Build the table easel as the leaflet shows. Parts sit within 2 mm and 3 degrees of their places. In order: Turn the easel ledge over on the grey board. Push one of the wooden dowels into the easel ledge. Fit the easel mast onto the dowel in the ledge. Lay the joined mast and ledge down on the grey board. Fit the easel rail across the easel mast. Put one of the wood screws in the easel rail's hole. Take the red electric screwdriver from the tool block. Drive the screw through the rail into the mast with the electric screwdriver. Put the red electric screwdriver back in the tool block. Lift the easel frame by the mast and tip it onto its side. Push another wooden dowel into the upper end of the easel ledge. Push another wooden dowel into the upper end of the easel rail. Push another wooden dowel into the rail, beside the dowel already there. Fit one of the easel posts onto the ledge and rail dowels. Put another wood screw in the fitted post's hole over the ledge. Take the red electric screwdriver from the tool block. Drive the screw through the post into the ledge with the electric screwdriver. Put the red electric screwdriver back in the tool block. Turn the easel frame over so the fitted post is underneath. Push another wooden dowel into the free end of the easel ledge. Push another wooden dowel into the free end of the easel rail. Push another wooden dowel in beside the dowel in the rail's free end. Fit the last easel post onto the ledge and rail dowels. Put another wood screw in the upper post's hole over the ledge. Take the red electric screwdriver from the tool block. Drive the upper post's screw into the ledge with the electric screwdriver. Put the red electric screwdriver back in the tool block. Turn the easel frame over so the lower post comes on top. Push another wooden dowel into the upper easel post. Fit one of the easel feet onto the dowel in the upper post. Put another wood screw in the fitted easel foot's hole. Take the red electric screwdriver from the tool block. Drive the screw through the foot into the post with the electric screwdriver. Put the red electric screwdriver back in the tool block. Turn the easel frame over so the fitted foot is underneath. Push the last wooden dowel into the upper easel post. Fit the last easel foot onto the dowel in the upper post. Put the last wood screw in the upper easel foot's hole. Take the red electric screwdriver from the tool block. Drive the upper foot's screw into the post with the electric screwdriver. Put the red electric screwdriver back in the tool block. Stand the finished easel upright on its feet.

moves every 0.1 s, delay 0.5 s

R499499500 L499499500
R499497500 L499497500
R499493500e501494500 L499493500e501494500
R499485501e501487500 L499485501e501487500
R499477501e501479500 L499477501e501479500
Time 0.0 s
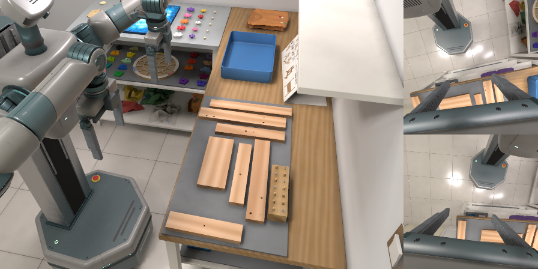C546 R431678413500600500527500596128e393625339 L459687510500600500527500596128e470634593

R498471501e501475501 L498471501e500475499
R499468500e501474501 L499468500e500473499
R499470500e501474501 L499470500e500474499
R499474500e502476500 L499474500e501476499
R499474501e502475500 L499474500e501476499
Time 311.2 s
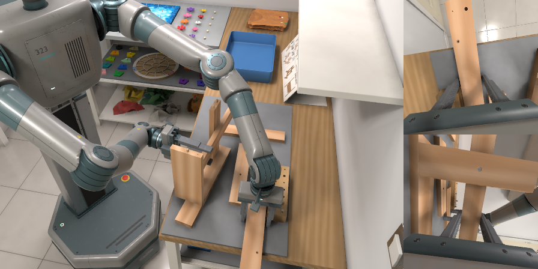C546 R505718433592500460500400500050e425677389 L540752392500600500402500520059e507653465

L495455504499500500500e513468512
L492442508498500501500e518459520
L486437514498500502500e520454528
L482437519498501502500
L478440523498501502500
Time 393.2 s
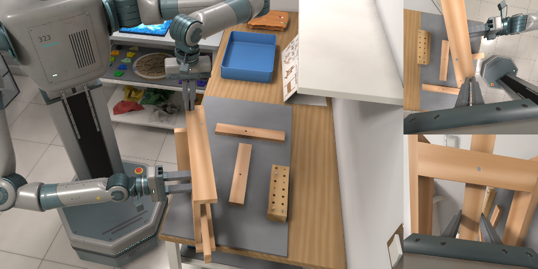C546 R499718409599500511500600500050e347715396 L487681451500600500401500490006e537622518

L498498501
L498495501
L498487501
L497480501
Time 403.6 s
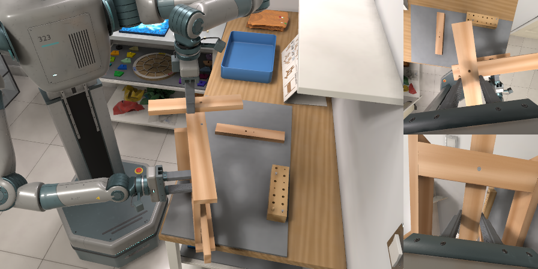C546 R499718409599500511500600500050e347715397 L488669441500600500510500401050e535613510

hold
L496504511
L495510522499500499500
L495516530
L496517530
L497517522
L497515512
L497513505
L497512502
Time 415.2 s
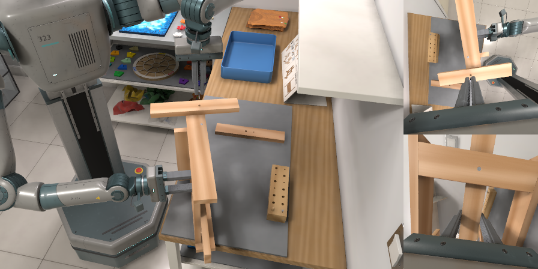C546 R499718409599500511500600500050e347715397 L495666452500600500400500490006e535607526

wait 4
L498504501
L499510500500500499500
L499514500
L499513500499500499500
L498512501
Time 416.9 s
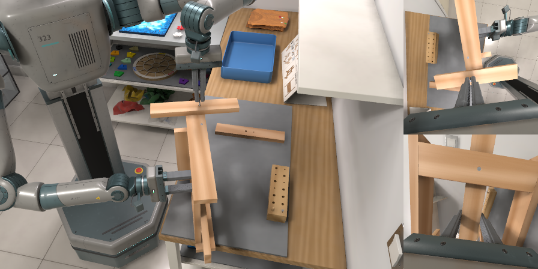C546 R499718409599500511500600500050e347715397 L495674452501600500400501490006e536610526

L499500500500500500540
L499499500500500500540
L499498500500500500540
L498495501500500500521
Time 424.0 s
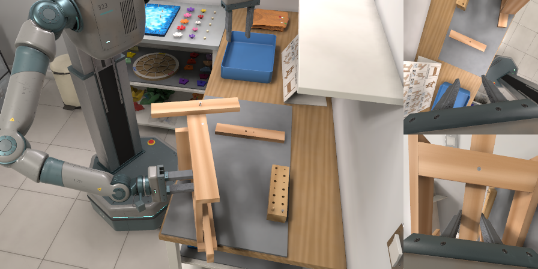C546 R500718409599500512500600500050e355685413 L530668536501600500406501465066e550608620

L527523543491464510500
L527523543491463511500
L528521543491463511500
L529520544491463510500
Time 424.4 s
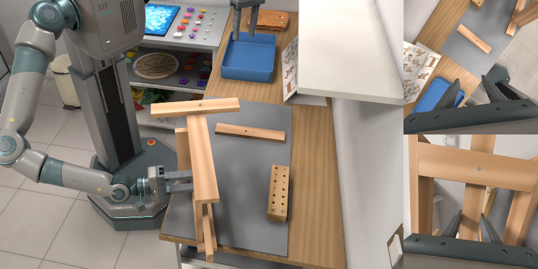C546 R500718409599500512500600500050e355685413 L538674549493599488423487437066e543621645

L529518544492464510500
L529517544492464510500e461518535
L530515544492464510500e463517531
L530513545492463510500e464518527
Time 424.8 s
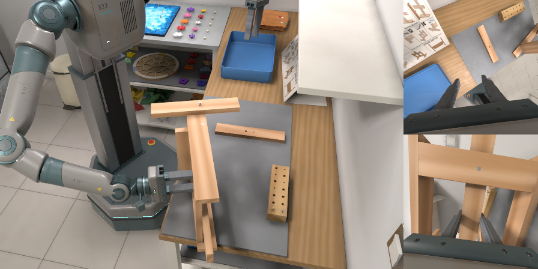C546 R500718409599500512500600500050e355685413 L548683564489596473460471413066e530631666

L531511546492463510500
L531510547492463510500
L532508548492464510500
L533506549493464510500
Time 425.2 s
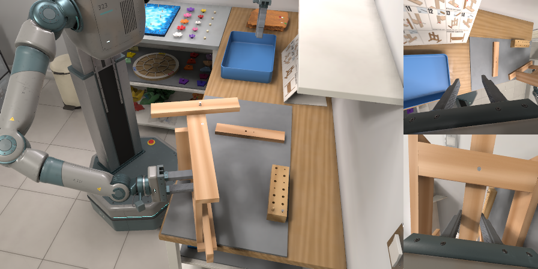C546 R500718409599500512500600500050e355685413 L558690579492591459504459409066e515638679

L534504549493463510500e478506512
L534503551493463510500e480508510
L534502552493463510500e481508509
L534501553493463510500e485503507
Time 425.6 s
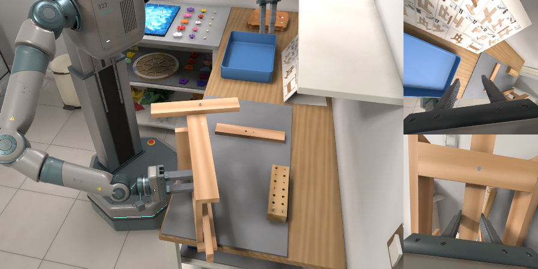C546 R500718409599500512500600500050e356685413 L569694595501585448548454425066e503642687

L535500555493463510500e490499505
L535499556493463509500e492499504
L535498557493463509500e494498503
L536498557493463509500e498497501
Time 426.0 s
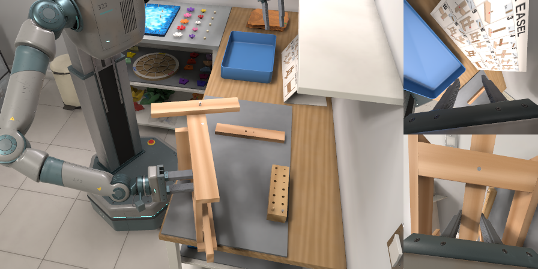C546 R500718409599500513500600500050e355685413 L581696612515581444580456458066e495645691

L536498558494463509500e503495499
L536498559494463509500e508494497
L535499558494462509500e510493496
L535500558493462508500
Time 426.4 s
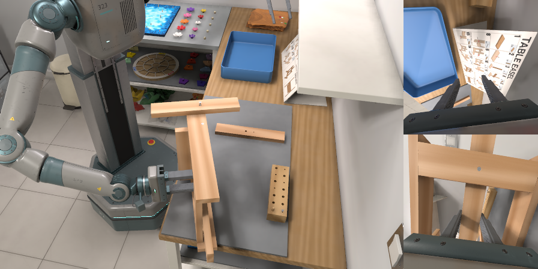C546 R500718409599500513500600500050e355685413 L593696631530579446594465501066e491645693

L535502556493462508500
L534504553493463508500
L533508546494464508500e524490487
L530512537494466507500e525493486
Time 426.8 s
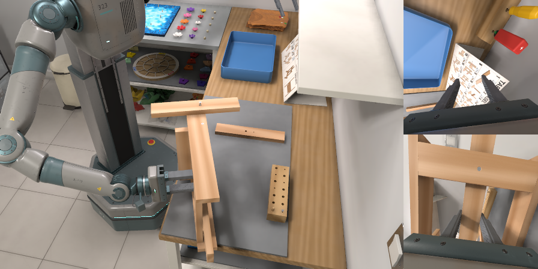C546 R500718409599500513500600500050e356685413 L606696652542579456587478544066e493643692

L525517523496473505500e523495486
L520519511498482503500e523498486
L512514503499491501500
L505506501500496500500
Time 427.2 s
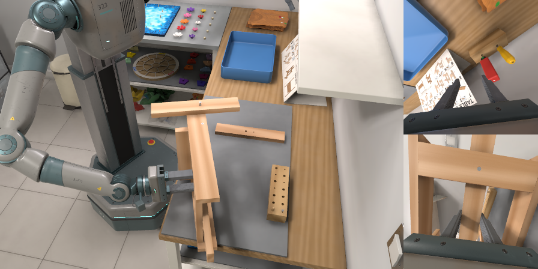C546 R500718409599500513500600500050e356685413 L618697671551581470560492580066e500639690

hold
hold
hold
L498499500
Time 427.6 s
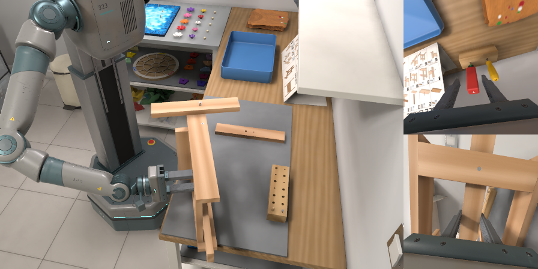C546 R500718410599500513500600500050e356685413 L627703679553583481534500594066e507639685

hold
hold
hold
L505508496501501500500
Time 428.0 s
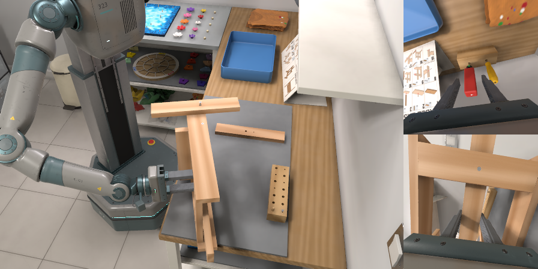C546 R500718410599500513500600500050e356685413 L628705679554583482532500595066e507639685

L512520491501502500500
L521534487
L526541487
L527541490
L524536493
L519528496e536503462
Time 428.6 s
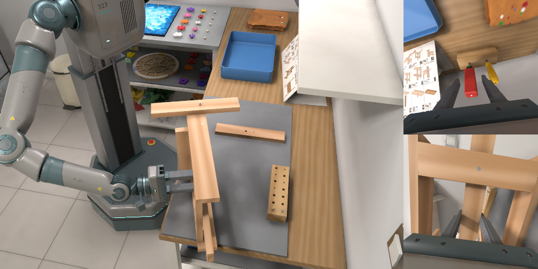C546 R500718410599500512500600500050e356685413 L630708678553583482533499594066e510639683

L514521496e527508468
L508512497e516508479
L503505498
hold
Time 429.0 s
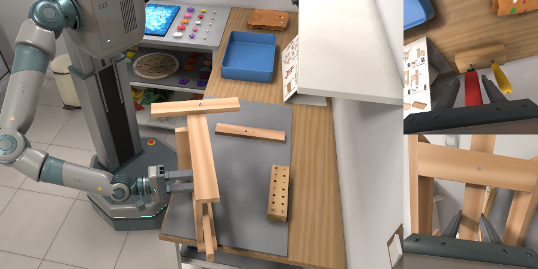C546 R500718410599500513500600500050e355685413 L639722673553583482534499594066e524638672

hold
hold
hold
hold
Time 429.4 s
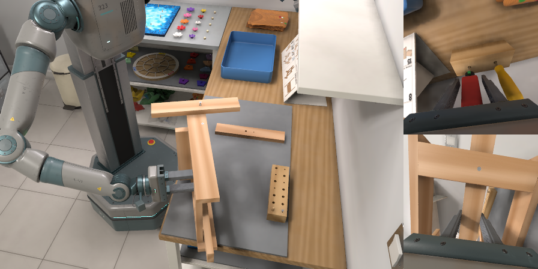C546 R500718410599500513500600500050e355685413 L643728672553583482534499594066e531640664

hold
L498498500501500500460
L498498500501500500460
L498498500500500500460
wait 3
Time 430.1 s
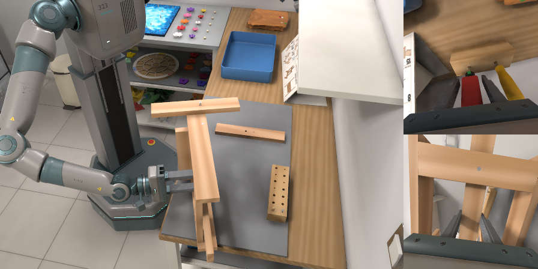C546 R500718410599500513500600500050e355685413 L643728672553583482534499594066e531640664

L498497500500500500460
L498498500500500500490
L498496500500500500490
L498488500500500500490
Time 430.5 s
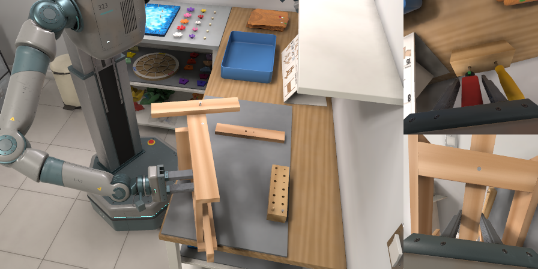C546 R500718410599500512500600500050e355685413 L643728672553583482534499594057e531640664

L498477500499500500500
L498466500
L497459500
L497455499
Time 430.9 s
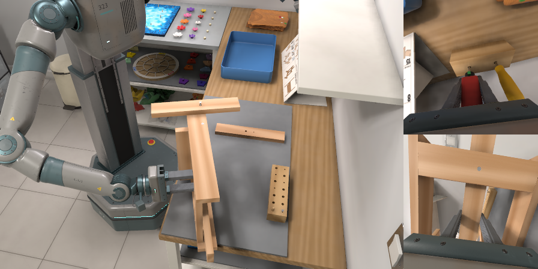C546 R500718410599500512500600500050e355685413 L643728673553583483534498594042e531640664

L496452498500501499500
L487457493500507499500
L475464485500515499500
L460472475500521499500
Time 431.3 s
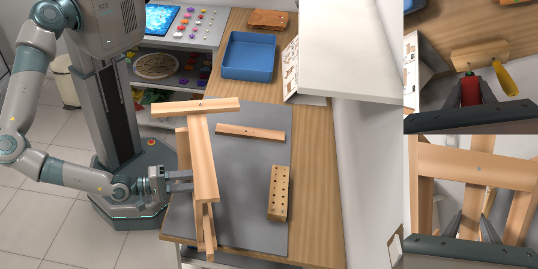C546 R500718410599500512500600500050e355685413 L643720673553583482534499594042e528638668

L449476467500523499500
L444477460500523499500
L442478456499523499500
L443480453499522499500e469507520
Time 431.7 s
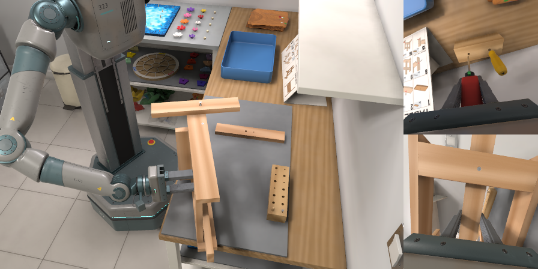C546 R500718410599500512500600500050e355685413 L640706670552583479540498592042e521637675

L444482452499521499500e471507517
L445482450500520500500e476506513
L446482448500520500500e484502509
L448482446500520500500e489500506
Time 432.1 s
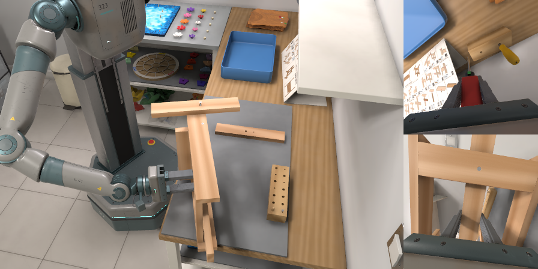C546 R500718410599500512500600500050e355685413 L623698658546582467562497578042e507639685

L450482445499520500500e492501504
L451483445499520500500e496501502
L452482444500520500500e502500499
L453482443500520500500e508498496
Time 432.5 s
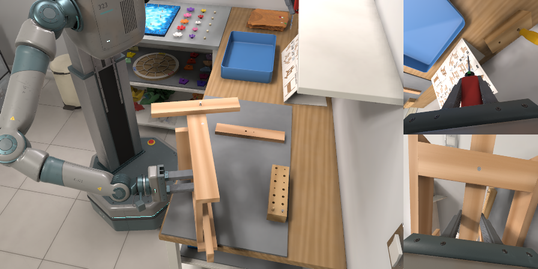C546 R500718410599500512500600500050e356685413 L605692641538582458579495561042e497641691

L454482441500519500500e512497494
L456482441500519501500e515496493
L457482440500519501500e522494489
L458482440500519501500e524493488
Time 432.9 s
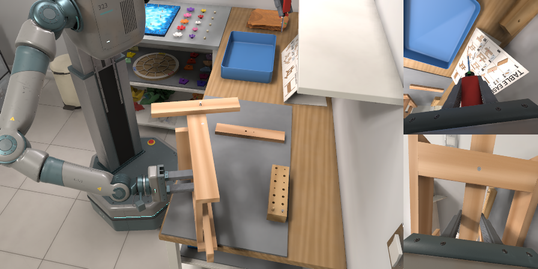C546 R500718410599500512500600500050e355685413 L589687623528582450591494542042e494642692

L459482439500518500500e529492484
L460482440500518500500e532491481
L461482440500518500500e536492476
L462481440500517501500
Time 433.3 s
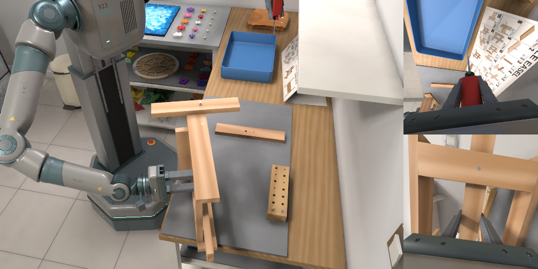C546 R500718410599500512500600500050e356685413 L575681603517583447598493521042e498641690

L463481440500517500500
L464481441500517500500
L464481441500517500500
L465481440500516500500
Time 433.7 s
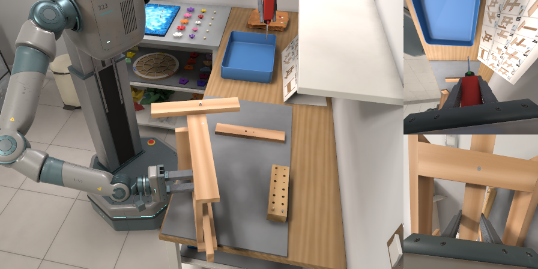C546 R500718410599500512500600500050e355685413 L563676582506583445600493500042e508638685

L466481440501516500500
L466481440501516500500
L466481441500516500500e540479441
L467481441500515501500e536477439
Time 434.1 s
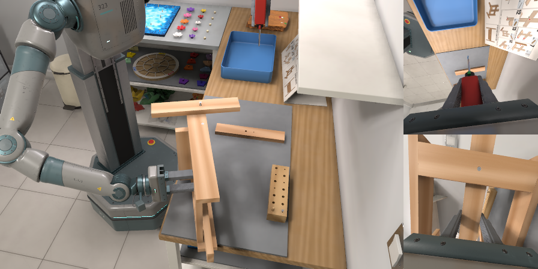C546 R500718410599500512500600500050e355685413 L551670561494584446598493480042e522633674

L468480441500515501500
L468480441500515500500
L467480441500515500500
L467481441500514500500
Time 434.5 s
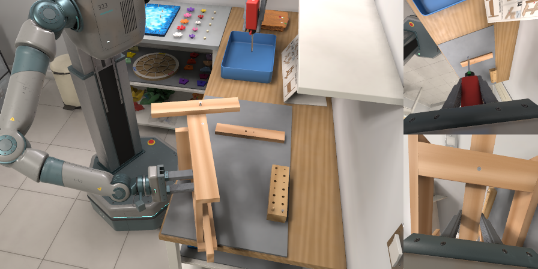C546 R500718409599500512500600500050e355685413 L540664539484585449592494461042e537627655

L467481442500514501500
L467481442500514501500
L467480442500513501500
L467481442500513501500
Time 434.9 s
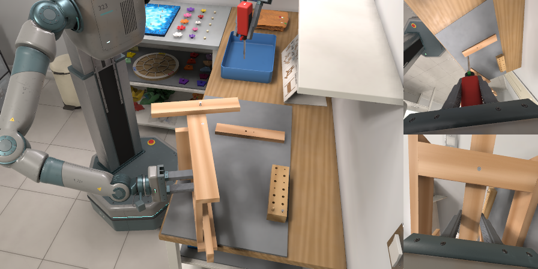C546 R500718409599500512500600500050e355686413 L530658518475585454583495445042e548619633

L467481442500513501500
L466481443500513501500e493485424
L465481444500512501500
L464481444500512501500
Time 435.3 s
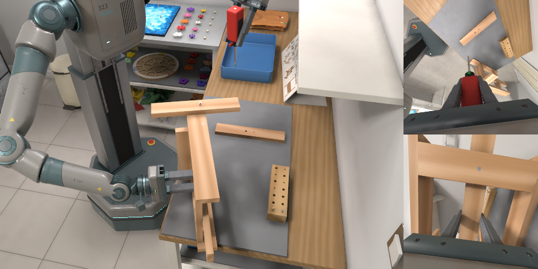C546 R500718409599500512500600500050e355685413 L519652497466585460573497432042e554613607

L463482445499512501500
L464483447499512502500
L465486450499512503500
L472495462499510503500
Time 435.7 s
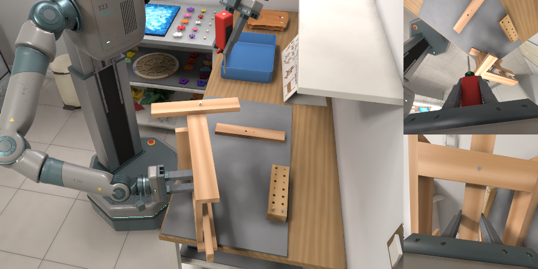C546 R500718409599500512500600500050e355685413 L508646477459585467561498421042e552608581

L480505476499507503500
L490508490
L496505499
hold
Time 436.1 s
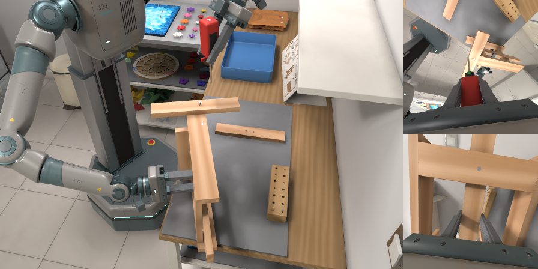C546 R500718409599500512500600500050e355685413 L496641457452584473549500413042e545605556

hold
hold
hold
hold
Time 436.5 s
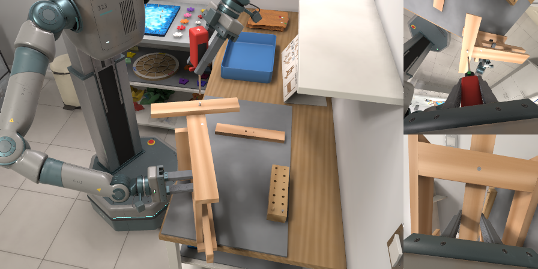C546 R500718409599500512500600500050e355685413 L491643450449582476543501410042e542607548

hold
L501498504
L502498505
hold
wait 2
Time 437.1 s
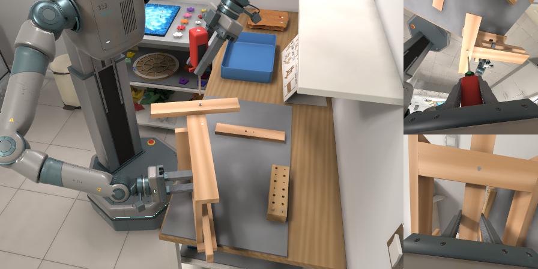C546 R500718409599500512500600500050e355685413 L491643450449582476543500410042e542607548

hold
L498506502
L497513502500501499500
L497518502
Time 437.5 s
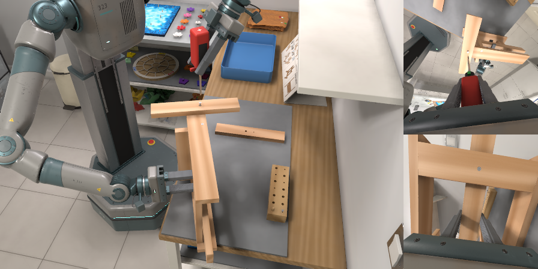C546 R500718409599500512500600500050e355685413 L492643451449582476543500410042e542607549

L498514501
L499508502
hold
L500499503
hold
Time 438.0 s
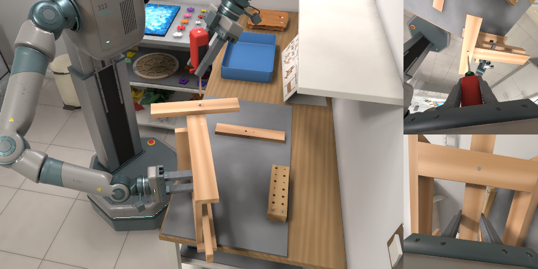C546 R500718409599500512500600500050e355685413 L491646451449583476543500410042e543609549

hold
L500500502
L500502502
L500505502
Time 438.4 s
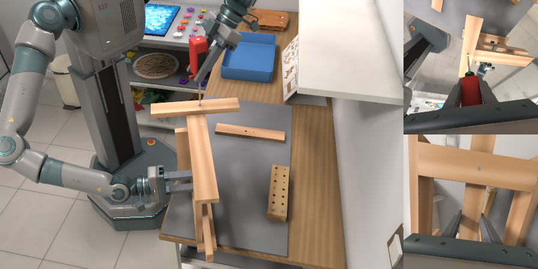C546 R500718409599500512500600500050e355685413 L491650451449583476542500409042e543611549

L499506502
L500508503
L500511503
L500514502
L500514502
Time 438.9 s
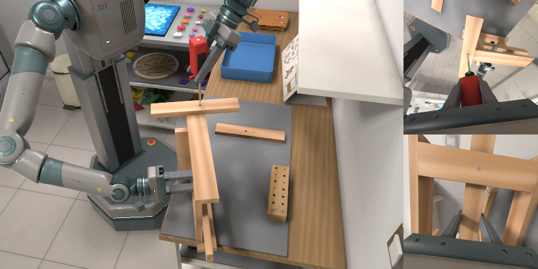C546 R500718409599500512500600500050e355685413 L491650451449583476542500409042e543611549

L499516502
hold
L500517502
L500517502
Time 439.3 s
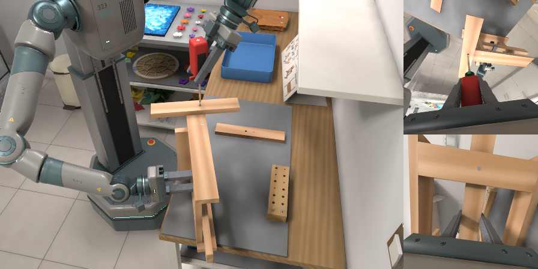C546 R500718409599500512500600500050e355685413 L491651451449583476542499409042e544612549

L500517502
hold
hold
hold
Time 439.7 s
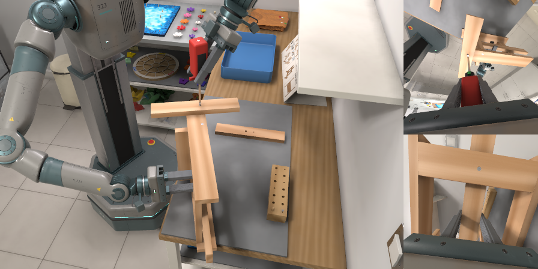C546 R500718409599500512500600500050e355685413 L491651451449582475543499410042e544612549

hold
hold
hold
L499516502
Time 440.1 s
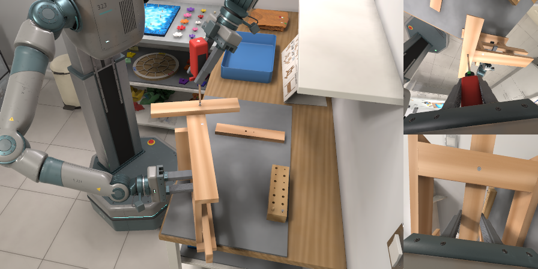C546 R500718409599500512500600500050e355685413 L491652451449582475543499410042e544612549

L499517502
hold
L499517502
L500517502
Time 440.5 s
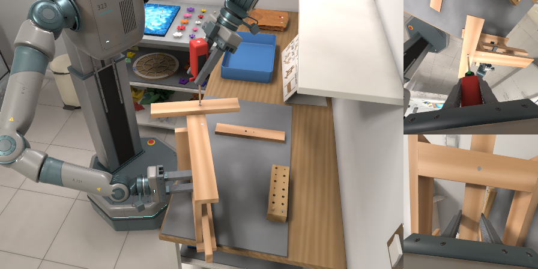C546 R500718409599500512500600500050e355685413 L491652451449582475543500410042e544613549

L500518502
hold
hold
L499518502
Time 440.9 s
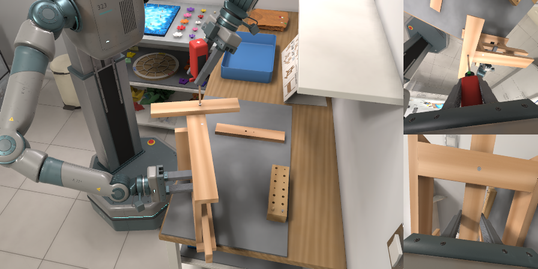C546 R500718409599500512500600500050e355685413 L491652451449582475543499410042e544613549

hold
hold
L499518502
hold
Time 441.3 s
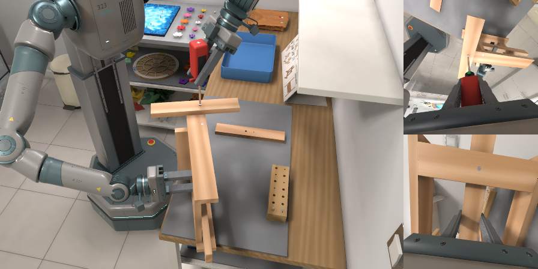C546 R500718409599500512500600500050e355685413 L491653451449582475543499410042e544613549

hold
L499518502
hold
hold
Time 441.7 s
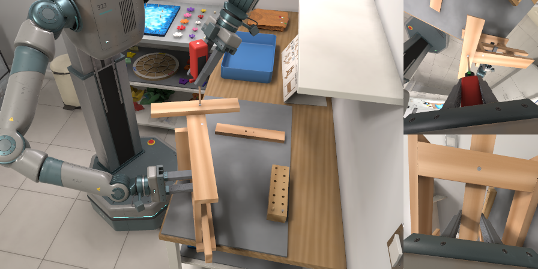C546 R500718409599500512500600500050e355685413 L491653451449583475543499410042e544613549

L499518502
hold
hold
L499518502
